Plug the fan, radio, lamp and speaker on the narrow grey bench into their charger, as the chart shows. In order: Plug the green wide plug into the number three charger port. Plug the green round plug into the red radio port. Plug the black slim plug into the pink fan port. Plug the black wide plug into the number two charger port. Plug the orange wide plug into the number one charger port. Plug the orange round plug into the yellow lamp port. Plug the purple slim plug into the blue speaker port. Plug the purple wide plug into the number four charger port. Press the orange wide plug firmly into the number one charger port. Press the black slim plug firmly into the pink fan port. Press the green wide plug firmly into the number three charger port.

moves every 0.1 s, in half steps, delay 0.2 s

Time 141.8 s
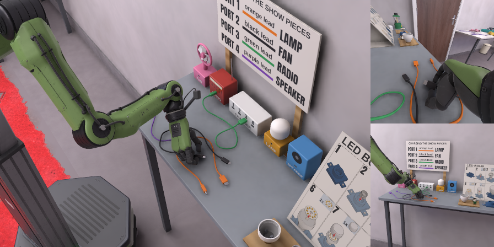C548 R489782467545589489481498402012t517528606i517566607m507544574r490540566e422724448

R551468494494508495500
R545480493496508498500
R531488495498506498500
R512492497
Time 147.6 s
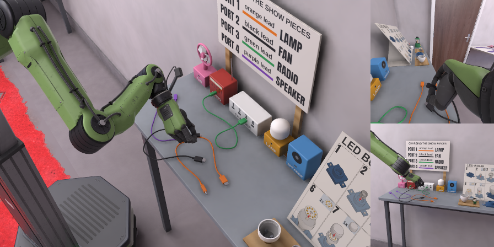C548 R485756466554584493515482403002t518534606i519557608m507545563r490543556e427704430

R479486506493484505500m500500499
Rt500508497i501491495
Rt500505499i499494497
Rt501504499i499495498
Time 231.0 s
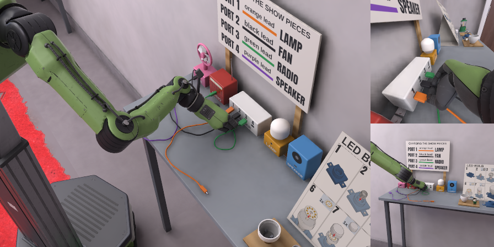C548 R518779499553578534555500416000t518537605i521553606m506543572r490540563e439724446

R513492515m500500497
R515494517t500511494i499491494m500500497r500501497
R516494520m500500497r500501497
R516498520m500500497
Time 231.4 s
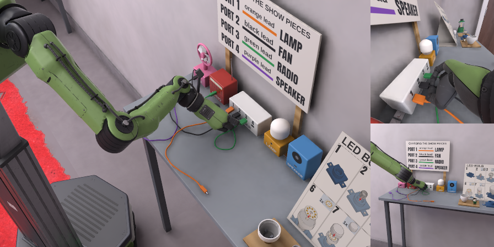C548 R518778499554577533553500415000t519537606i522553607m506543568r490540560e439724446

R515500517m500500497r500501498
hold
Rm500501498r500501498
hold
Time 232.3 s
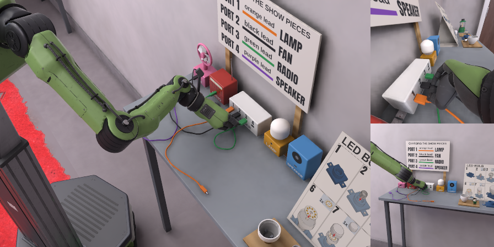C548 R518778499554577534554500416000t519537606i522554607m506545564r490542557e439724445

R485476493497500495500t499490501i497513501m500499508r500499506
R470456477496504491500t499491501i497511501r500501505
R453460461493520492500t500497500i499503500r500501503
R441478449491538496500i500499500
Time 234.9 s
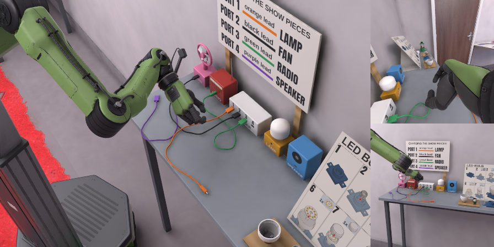C548 R497750478564576492505485401012t517528607i517566608m506544574r490540566e437705443

hold
hold
B500500498
B500500488
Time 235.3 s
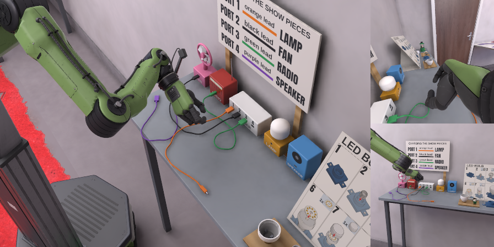C548 R497750479564576492505485401012t517528607i517566608m506544574r490540566e437705443

B500500471
R498500498 B500500454
B500500443
B500500439
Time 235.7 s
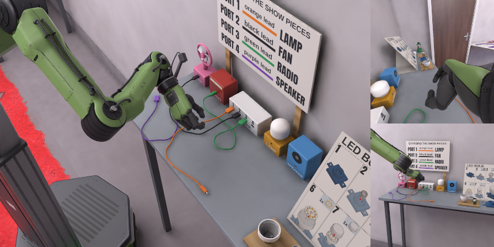C548 R494750467563576487497485401012t517528607i517566608m506544574r490540566e432705436

R498500500 B500500445
B500500457
B500500475
hold
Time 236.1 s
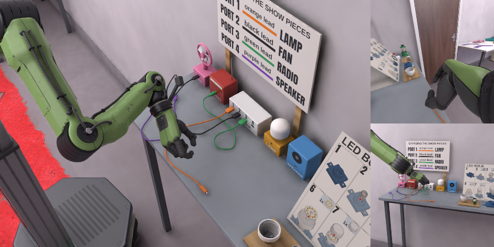C548 R486750442560576477481485403012t517528607i517566608m506544574r490540566e420705422

R502498504
hold
hold
hold
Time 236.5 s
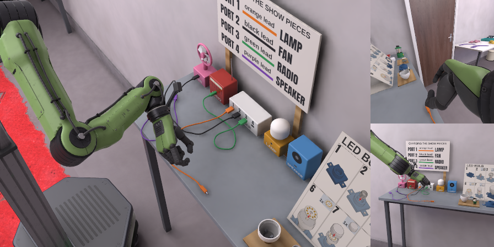C548 R486750441560576476480485403012t517528607i517566608m506544574r490540566e419705421

R500526500506510502500
R502558500512520505500
R502584502516528509500
R502596502517530511500
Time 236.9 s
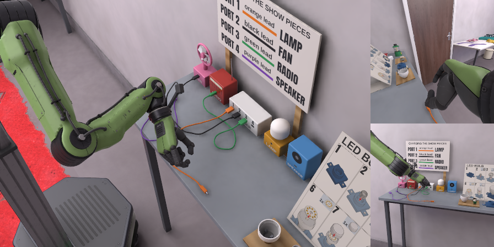C548 R486756441557579475473489404012t517528607i517566608m506544574r490540566e417710424

R500584502512526509500
R500558504508518508500
R500530504504510504500
hold
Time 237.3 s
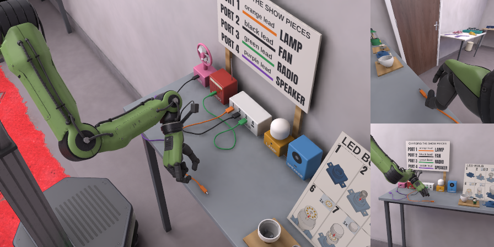C548 R486774441546585473456495410012t517528607i517566608m506544574r490540566e417721436

hold
hold
R518508489
R535520478502502498500
R537530478504502498500
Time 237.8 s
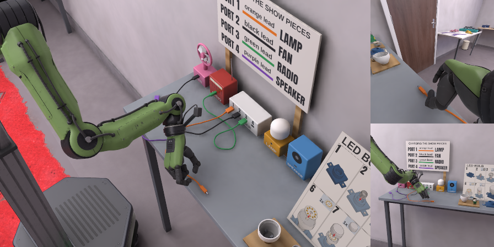C548 R486775441545585473455496411012t517528607i517566608m506544574r490540566e417721437

R529536483504502500500
R516532489504502502500
R504526498504500502500
R500518500504500500500
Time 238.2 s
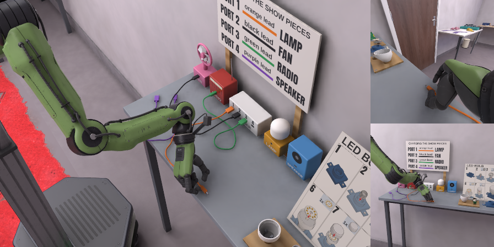C548 R493782436545586475453498412012t517528607i517566608m506544574r490540566e421722441

R500512500
hold
hold
hold
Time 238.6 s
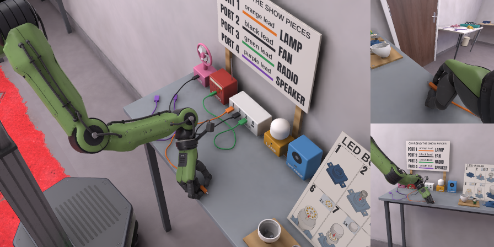C548 R493785436545586476453500412012t518528606i517566608m506544574r490540566e420723442

Rt500504500i501495500
hold
hold
R500502498i500495500
Rt499502500
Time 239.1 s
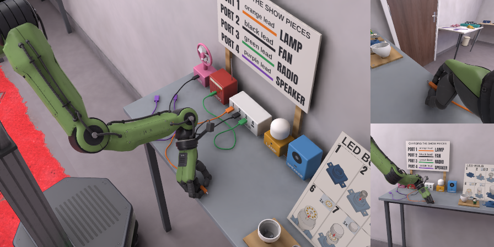C548 R493785437545586476453500412007t518531606i518562607m506544574r490540566e420723442

Ri500496500
Rt499503500i500496500
Rt500499500i500500501
Rt500502499i500498499m500500499r500500499
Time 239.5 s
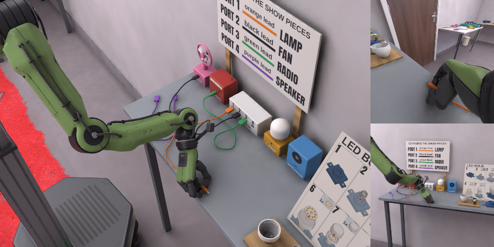C548 R493785436545586476453500412003t518533606i518558607m506544574r490540566e420723442

Rt500506497i501495497m500500497r500500497
Rt501509496i502493496
Rm500500497r500500497
Rt501507498i501493497m500500497r500500497
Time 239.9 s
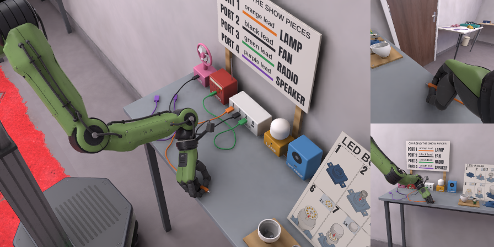C548 R493786436545586476453500412000t518535605i519557607m506544572r490541564e420723442

Rt501504499i500496498m500500497
Rt500502500i499497499m500500497r500500497
Rt500503499i500496498m500500497r500501497
R500496500t501504499i501495498m500500497
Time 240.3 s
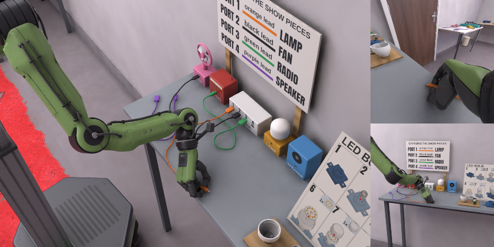C548 R493785436545586476453500412000t518535605i519557607m506544568r490541561e420723442

R500490500498500500500t501505498i501494497m500500497r500501497
R500478500496500500500t501504498i501495497m500500497
R500468500496500498500t500502499i500497499m500501498r500501498
R500460500494500498500
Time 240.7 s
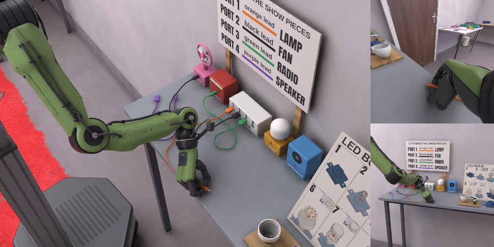C548 R493783436544586475453499412000t518535606i519556607m507544564r490542557e421722442

R498452500492500498500
R500458502494500498500t501504499i501496498
R500478500
hold
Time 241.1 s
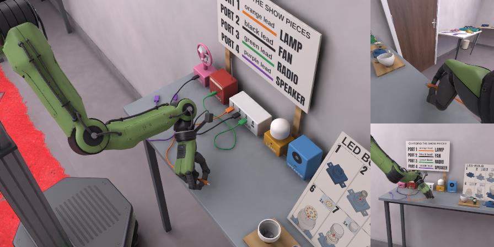C548 R493774436546584471453495412001t518535606i519556608m506545563r490543556e421720438

hold
hold
R515500513502486504500
R531498527506470508500
R546498538508456508500
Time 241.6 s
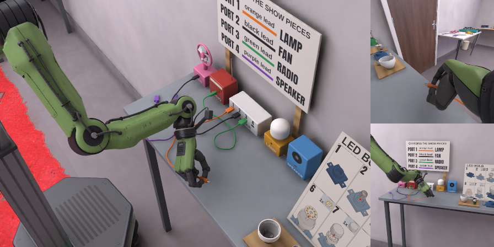C548 R494774437546584471454495411001t518535606i519556608m506545563r490543556e422720438

R554500548508448508500
R560500551506442508500i501495498
R563498553504442506500t501505498i501494497
R552500546502454504500t501506497i501493496
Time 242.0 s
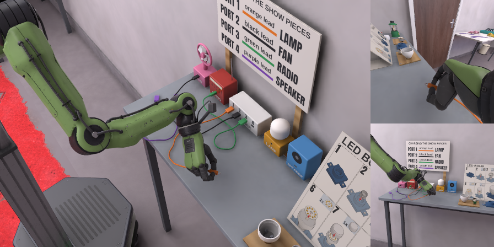C548 R504774446546588492486498401000t518535606i519556608m506545563r490543556e423719438

R538500534502466500500t501507497i501493496
R519500519502482500500t501508496i501492495
R504500506500494500500t502509496i502491495
Rt501508497i501492496m500500499r500501499
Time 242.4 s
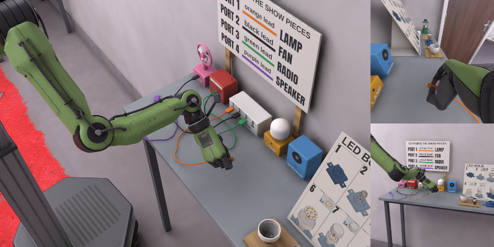C548 R514774455544589508517500402000t518535606i519556608m506545563r490543556e425718440

Rt501505498i501495497
Rt501504499
Ri501496497m500500501r500500501 B500500493
B500500481
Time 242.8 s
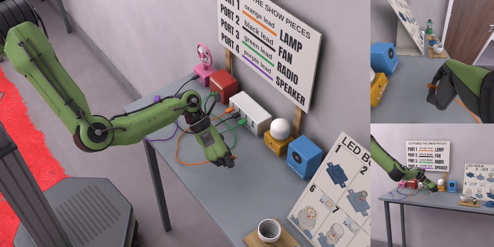C548 R514774455544589508518500402000t518535606i519556608m507545562r490543555e425719440

Ri501496498 B500500471
R500500496 B500500473
hold
R500500502
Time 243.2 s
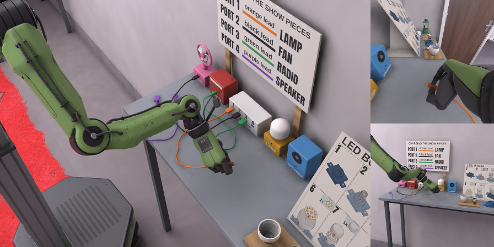C548 R511774445544589506512500401001t518535606i519556608m506545563r490543556e420718434

hold
R500498504
hold
hold
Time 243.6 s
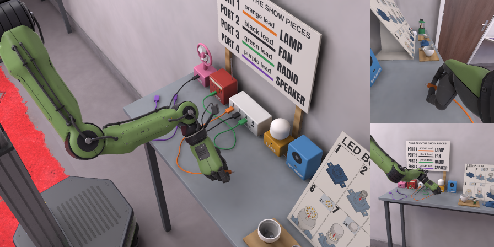C548 R510774443545589505511500401000t518535606i519556608m506545563r490543556e420719434

hold
hold
R520502516500486500500t501505498i501495497
R544506531502472502500t501506497i501493496
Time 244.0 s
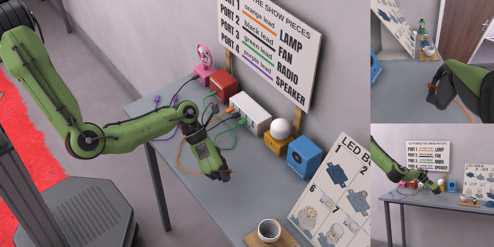C548 R510774443545589505511500401000t518535606i519556608m506545563r490543556e420719434

R566508547502460502500t501507497
R579510557502454498500t501508496i501492495m500500499
R584510563502452496500t501510495i502490494r500500499
R580508561499454494500t501512494i502489493
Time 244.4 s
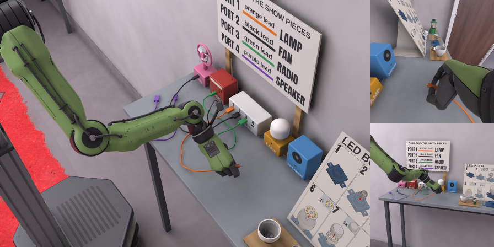C548 R521775451541590516533502406000t518535606i519556608m506545563r490543556e425720441

R564506551499464492500t502513493i503488492
R544504535499476494500t502514492i502486491
R524502517500486496500t502515492i501485490
Rt503513493i503487492
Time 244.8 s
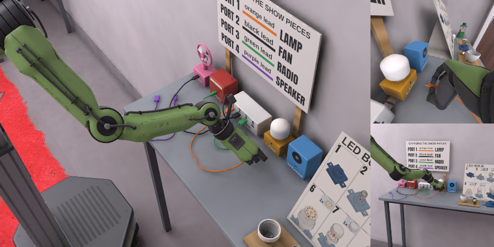C548 R536777463538588528559499419000t518536606i519556608m507545563r490543556e433720453

Rt502508496i501491495
Rt502506497i501493496
hold
hold
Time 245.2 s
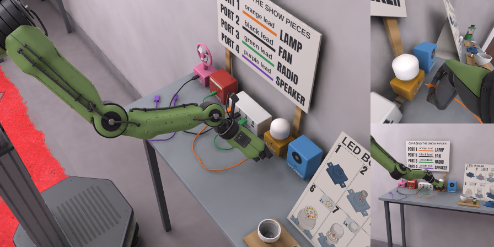C548 R538777464538588529562498422000t518535606i519556608m507545563r490543556e433720453

hold
R507500507500502504500
R514502514499502508500
R514502516
